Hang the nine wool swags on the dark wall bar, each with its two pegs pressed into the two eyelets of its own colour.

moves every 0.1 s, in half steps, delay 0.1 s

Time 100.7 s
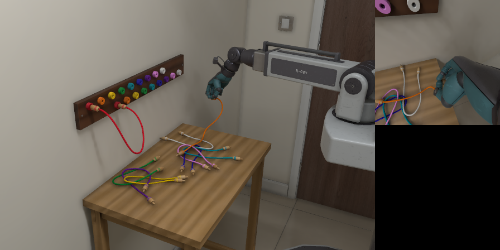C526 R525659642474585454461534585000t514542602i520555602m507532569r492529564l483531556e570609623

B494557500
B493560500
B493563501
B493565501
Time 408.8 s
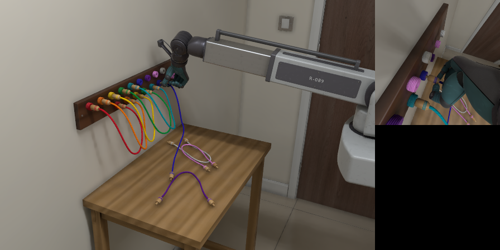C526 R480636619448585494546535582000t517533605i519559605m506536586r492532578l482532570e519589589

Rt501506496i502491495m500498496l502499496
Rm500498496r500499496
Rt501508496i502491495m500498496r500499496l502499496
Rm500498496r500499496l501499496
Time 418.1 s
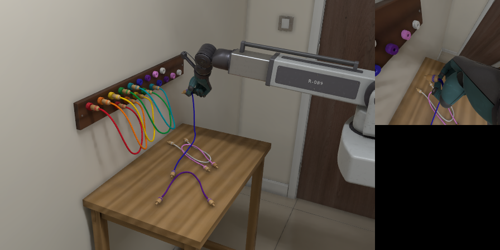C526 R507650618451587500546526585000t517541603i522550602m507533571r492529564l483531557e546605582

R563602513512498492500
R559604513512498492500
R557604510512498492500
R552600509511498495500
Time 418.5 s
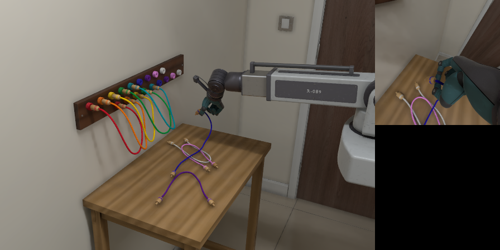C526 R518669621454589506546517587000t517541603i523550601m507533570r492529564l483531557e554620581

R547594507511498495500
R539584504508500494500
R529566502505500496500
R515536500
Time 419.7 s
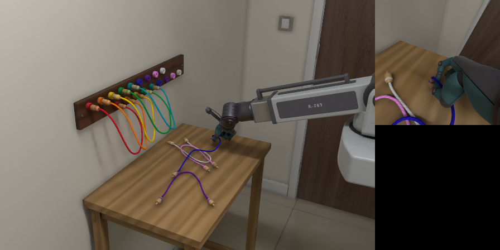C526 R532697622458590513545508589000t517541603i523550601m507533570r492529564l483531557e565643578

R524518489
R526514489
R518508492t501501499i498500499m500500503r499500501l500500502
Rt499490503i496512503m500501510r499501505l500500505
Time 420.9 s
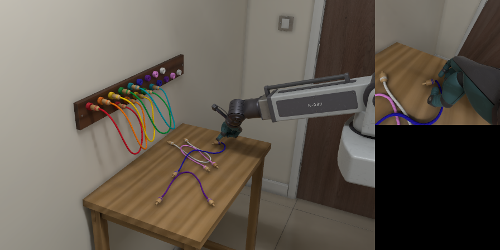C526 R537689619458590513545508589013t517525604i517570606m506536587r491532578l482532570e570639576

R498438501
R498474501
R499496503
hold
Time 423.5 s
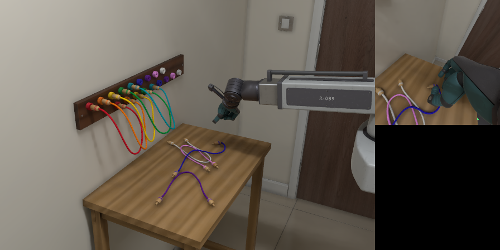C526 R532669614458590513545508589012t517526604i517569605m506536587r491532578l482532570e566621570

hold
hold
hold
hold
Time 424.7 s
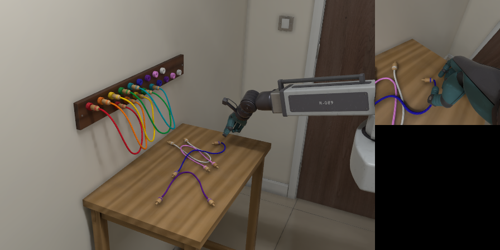C526 R541688618454589492515516597012t517526604i517569605m506536587r491532578l482532570e582633579

R498530505
R499510503500498500500
hold
hold
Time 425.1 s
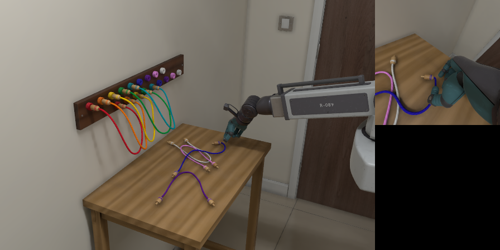C526 R541693618455589489511517598012t517526604i517569605m506536587r491532578l482532570e583639582

R482510514499478503500t500499500i500498500
R468520525499458507500t500501500i500499500
R467530530500448509500t500502499i501495498m500500499r500499498l501500499
R476536524500450509500t500501500i500499500m500501500r500499499l500501500
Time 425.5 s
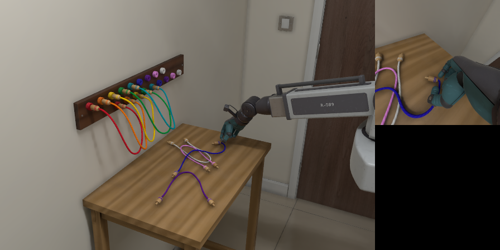C526 R537696621455587480491518598011t517526604i517568605m506536587r491532578l482532570e584641587

R485534515501468506500t500501500i500498500m499500500
R493530508t501505499i501495498m500499497r500499497l501500499
R497520503t500501500i500499500m500500501r501500500l501500501
Rt500503500i500497500m500500501r500500501
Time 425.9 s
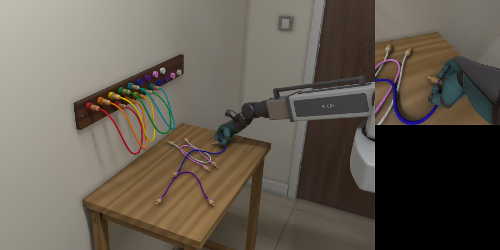C526 R535702623457586472472517595005t518530603i518564604m506536585r491531577l482532569e584648595

R500506500t500503501i500497501r500501501l500500502
Ri500496500
R498508501t500504500i500496500
Rt500502498i500498499
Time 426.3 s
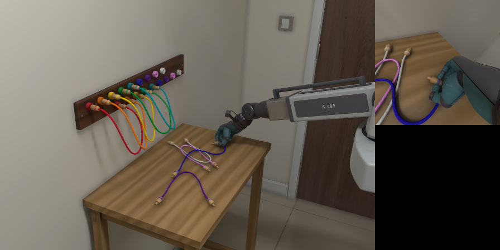C526 R535703623457586472472516595001t518532604i519560604m506536587r491531578l482532570e584648595

Rt500507496i501494497m500499497r500499497l501500498
Rt501512493i502489493m500498496r500499496l502499496
Rt502513493i503488492m500498496r500499496
Rt502514493i503486491m500498496r500499496l502500496
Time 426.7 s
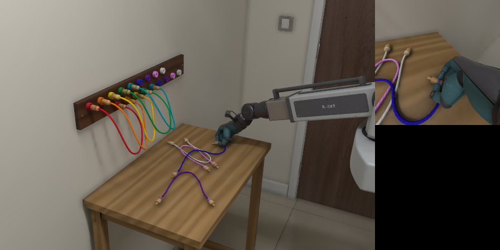C526 R535703624457586473472516595000t518534603i519559603m506535584r491530576l482531567e584648596

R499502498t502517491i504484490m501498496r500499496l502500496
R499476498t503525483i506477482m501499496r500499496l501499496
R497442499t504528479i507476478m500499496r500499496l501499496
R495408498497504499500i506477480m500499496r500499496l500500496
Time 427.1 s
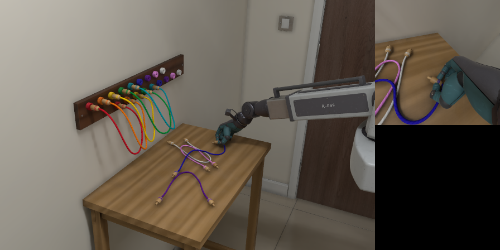C526 R535697624457586472472517595000t518535605i519557603m507533578r491529571l484530562e585644595

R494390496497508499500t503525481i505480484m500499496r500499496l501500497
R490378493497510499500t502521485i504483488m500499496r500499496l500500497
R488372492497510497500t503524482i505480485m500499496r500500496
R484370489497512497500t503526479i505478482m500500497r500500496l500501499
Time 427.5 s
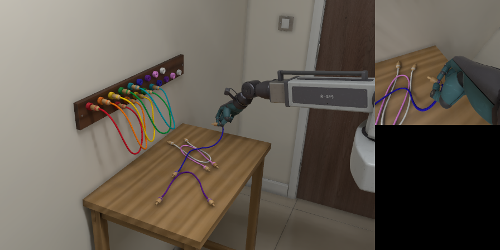C526 R533676622456586473478519596000t518535605i519557603m507532574r492528567l484530558e584629593

R481370487497514497500t504528475i506476478m500500498
R475370483497514497500t504529473i507475477m500501498r500501497
R474372481497514497500m500501498
R470372476497514497500
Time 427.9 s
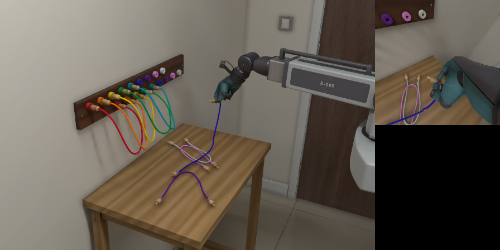C526 R529645618456586476489521597000t518536605i519558603m507532570r492528565l483531556e577600588

R467374475497514497500
R463376471495516498500
R461378467495516498500
R458378464495516498500
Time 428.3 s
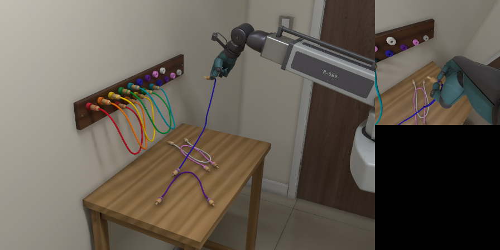C526 R523622613455587478499524597000t518536605i519558603m507532570r492529565l483531556e571583584

R454380461495516498500
R453384458495516498500
R448386453495516498500
R445392446495516498500
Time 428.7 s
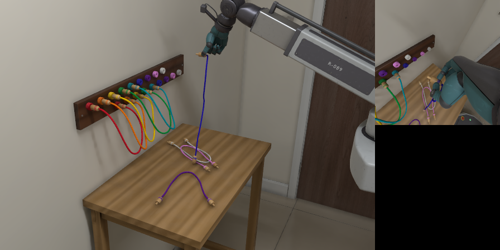C526 R515597604454587481511527596000t518536606i519558603m507532570r492529565l483531556e560561577

R445402437495516498500
R441432417495516498500
R439466398495514498500
R435498389495514498500
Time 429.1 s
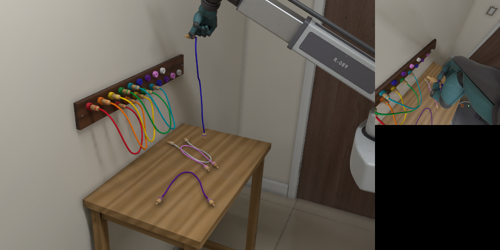C526 R503579589453587484523530593000t518536606i519558603m507532570r492529565l483531556e546542566

R434522391495514498500
R432554412496514500500i506475478
R434580442494512501500
R448600491494512501500t503527475i506477481r500500498
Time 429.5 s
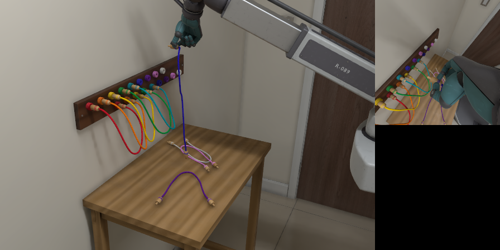C526 R489586568453587487533532589000t518536606i519558603m507532570r492529565l483531556e531545547

R466608537495512498500t503529472i506475478
R488608571496510500500
R502600587496508500500
R509594594497506499500
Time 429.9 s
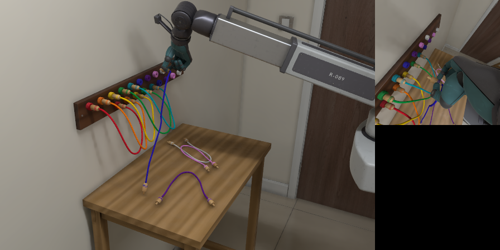C526 R483609576452587487540535585000t517536605i519558604m507532570r492529564l483531556e522562550

R510588601
R509578603500502500500
R506568602
R502556593
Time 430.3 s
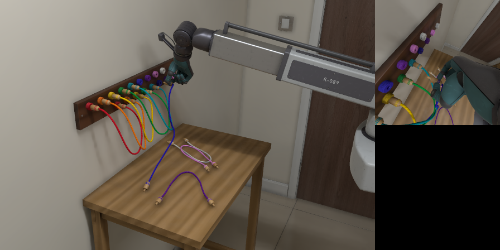C526 R485626596452587487543535583000t517536605i519558604m507532570r492529564l483531556e523578568

R498544584
R495532572
R492522561
R492514545t505527473i506476480
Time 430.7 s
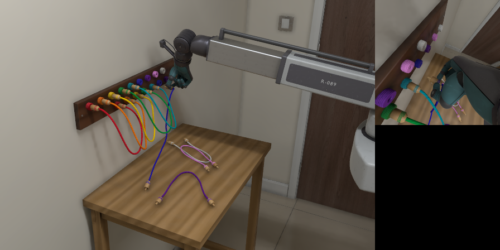C526 R484635614452587487543535583000t517536605i519558604m507532570r492529564l483531556e522587585

R493508534t504524478i505479485m500500499r500500497l500500499
Rt503521482i504483489m500499498l500500498
R498500505t502517486i503487493
R500500500t501516486l501500500
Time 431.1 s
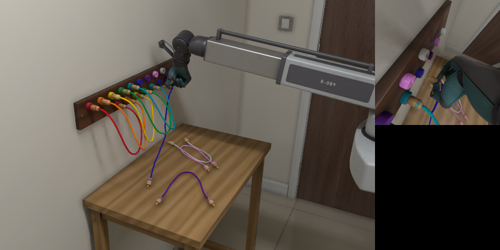C526 R483637618452587488543535583000t518536606i519558604m507532569r492528563l483531555e521588589

Rm500500501r500500499l501500501
hold
hold
hold
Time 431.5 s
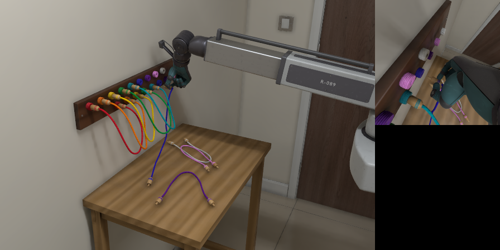C526 R483637618452587488543535583000t518536606i519558604m507532569r492528563l483531555e521588589

Ri503487493m500501501r499501500l500500502
hold
R495496504
R491486509503500501500
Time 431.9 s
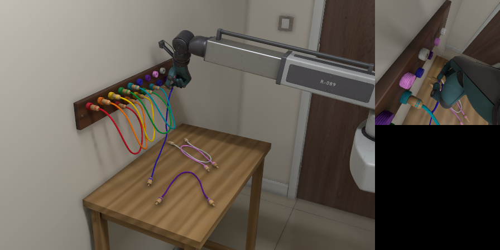C526 R483637618452587488543535583000t517536606i519558604m507532570r492529564l483531556e521588589

R487484510
R488492508
R490498507
R490500507
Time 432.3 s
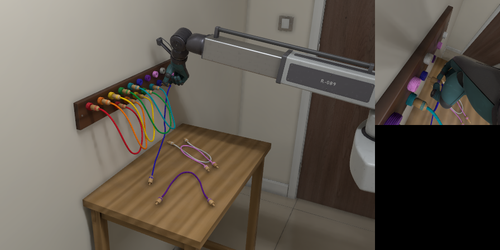C526 R480634620452587489543534584000t517536606i519558604m507533570r492529564l483531556e518587590

R492500506
R493500503
R493502503t503519483i503484490
Rt504521481i504482488
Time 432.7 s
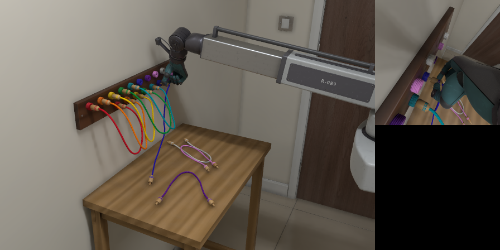C526 R479634620452587489543534584000t517536605i519559604m507533570r492529564l483531556e517586591

Rt504523478i505479485
Rt505526475i505477482
Rt505528472i506475479r500500499
R494502505500500500500t506530468i507473475
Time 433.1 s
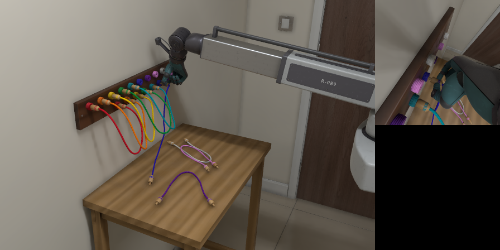C526 R479634620452587489543534584000t517536605i519558604m507533570r492529564l483531556e517586591

R490500507t506530467
R490502507
R491504509
R494506507
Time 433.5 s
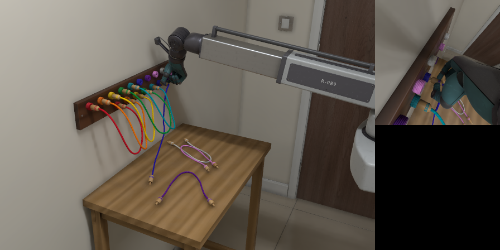C526 R479634621452587489543534584000t516536605i519558604m507533570r492529564l483531556e516586591

R494508505
R491506504
R490504502
R490502502
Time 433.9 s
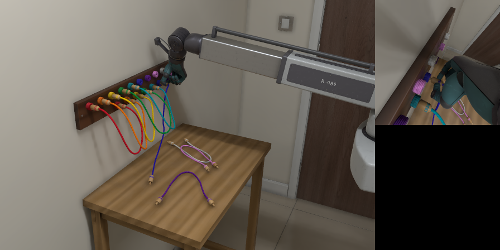C526 R478634621451587489543534584000t516536604i519558603m507533570r492529564l483531556e516587591

R489502505
R490502507
hold
hold
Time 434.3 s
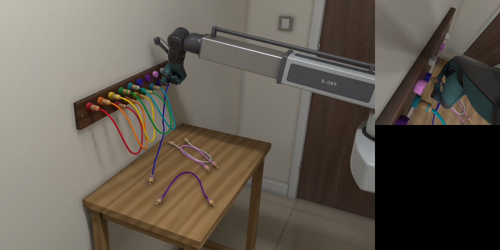C526 R478634621451587489543534584000t516536604i519559603m507533570r492529564l483531556e516587591

R484500509
R478500514
R475500513
R479502512t509530475i508472472
R486500508500500500500
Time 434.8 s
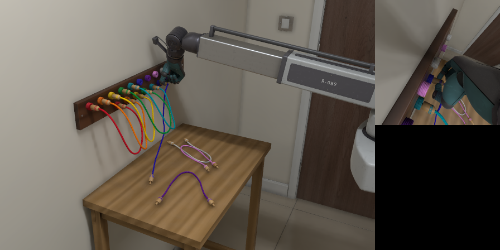C526 R476634622452587489543534584000t513536603i519559604m507533570r492529564l483531556e514586592

hold
hold
R497502503
R506502499
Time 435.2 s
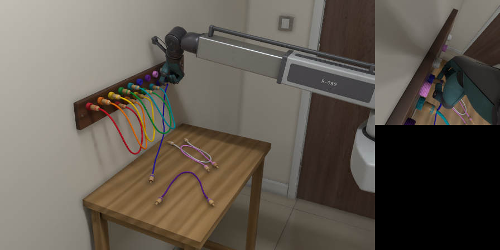C526 R476634622451587490543534583000t513537604i519560604m507533570r492529564l483531556e514586592

R506502499t509529473
hold
hold
R503500501
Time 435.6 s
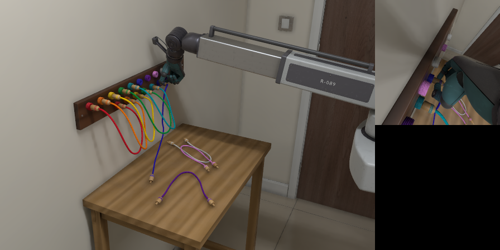C526 R476634622452587489543534584000t515537605i519559603m507533570r492529564l483531556e515586592

R504500500
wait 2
Rt504519486i504481487
R503500503t500502499i500498499r500500499
Rt500499500i500501500r499500500l500500499
R506498499r499500500l500500499
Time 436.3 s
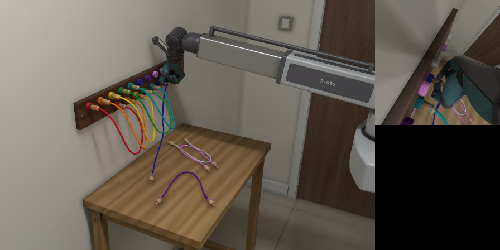C526 R477634622452587489543534584000t515536605i519559604m507533570r492529564l483531556e515586592

R522492486t500499499i500502500r501500500l500500501
R543486470t500499499r501500500l500500501
R561494446502494499500t500495500i499505501
R571508429502488499500t501492500i499508502m500501508r499500503l500501504
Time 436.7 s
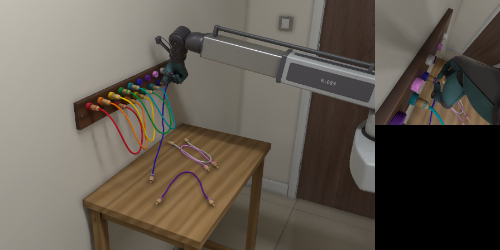C526 R481632619452587489543534584000t515535605i519561604m507533570r492529564l482531556e519585589

R570530416503482497500t501492501m500502509r499501510l500500506
R564546412503476497500t501495500i499504501m499502509l500500507
R554558415505466498500t501498499m499503508r500501505l500500509
R547564420507460497500m499502507r500502505l500501509
